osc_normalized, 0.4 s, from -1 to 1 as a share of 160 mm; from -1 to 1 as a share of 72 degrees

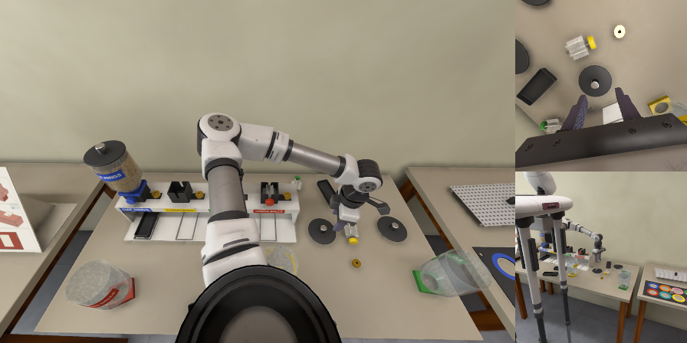R 556 -258 146, -1 1 -100, -97 22 1, 50. Base. Head 1 49. Camera 248 0 734, 66 1 -75, 1 -100 0

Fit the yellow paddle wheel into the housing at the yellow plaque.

[-0.113, -0.415, -0.290, -0.001, -0.003, 0.210, 0.09, 0.000, 0.000, 0.000, 0.000, 0.000]
